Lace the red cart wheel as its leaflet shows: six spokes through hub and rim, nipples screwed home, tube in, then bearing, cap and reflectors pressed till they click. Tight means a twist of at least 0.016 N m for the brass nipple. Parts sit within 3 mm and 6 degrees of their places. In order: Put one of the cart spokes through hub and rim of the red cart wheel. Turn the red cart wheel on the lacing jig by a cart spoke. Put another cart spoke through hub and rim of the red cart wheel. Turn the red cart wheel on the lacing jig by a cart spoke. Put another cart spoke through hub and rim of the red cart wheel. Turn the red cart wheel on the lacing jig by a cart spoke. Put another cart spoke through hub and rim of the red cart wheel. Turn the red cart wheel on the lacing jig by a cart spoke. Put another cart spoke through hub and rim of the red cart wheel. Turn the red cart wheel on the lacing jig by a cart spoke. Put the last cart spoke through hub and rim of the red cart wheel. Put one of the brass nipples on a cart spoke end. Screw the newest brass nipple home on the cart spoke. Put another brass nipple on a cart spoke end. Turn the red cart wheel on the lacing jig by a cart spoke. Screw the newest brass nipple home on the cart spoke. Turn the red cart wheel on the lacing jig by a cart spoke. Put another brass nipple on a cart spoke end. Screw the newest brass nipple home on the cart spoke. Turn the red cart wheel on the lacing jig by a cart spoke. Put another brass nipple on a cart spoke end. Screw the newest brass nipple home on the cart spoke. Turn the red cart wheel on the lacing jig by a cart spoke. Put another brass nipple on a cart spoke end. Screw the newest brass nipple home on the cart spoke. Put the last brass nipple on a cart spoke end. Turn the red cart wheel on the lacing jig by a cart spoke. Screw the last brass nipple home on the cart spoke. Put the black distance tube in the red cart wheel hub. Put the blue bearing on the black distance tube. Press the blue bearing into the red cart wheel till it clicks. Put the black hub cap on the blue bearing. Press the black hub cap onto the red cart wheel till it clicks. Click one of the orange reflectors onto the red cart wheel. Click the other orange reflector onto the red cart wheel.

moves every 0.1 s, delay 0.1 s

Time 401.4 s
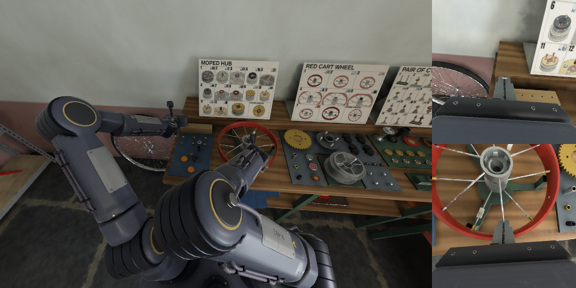C552 R540648340520589541598483489002e491555260 L454640411506550586600500493002e419557312 E505552

hold
hold
L501499499
hold
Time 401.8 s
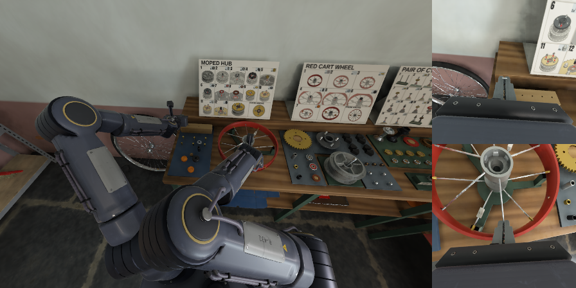C552 R539649340521589540598483487002e491556260 L454640411506550586600500493002e419557312 E505552

hold
L502498499
hold
hold
L501499499
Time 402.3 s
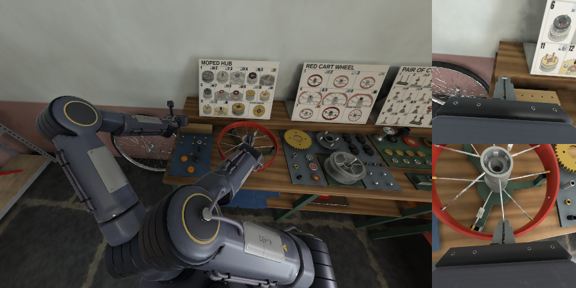C552 R539649340521589540598483487002e491556260 L454640411506550586600501493002e420557312 E505552

R500499497500500501515
R500499497500500501513 L501492499
L501481498
L501469498
L501462499
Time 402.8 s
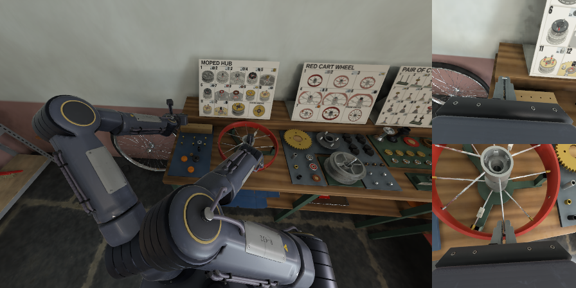C552 R539648339521589540598483487015e491556259 L454635411506550586600500493002e421552309 E505552

R502491501499499500500 L505464497498499499500e524474481
R503478503499496501500 L509476493494496498500
R504471503500494501500 L511480492493494497500
R505478503500493501500 L511484492493494496500
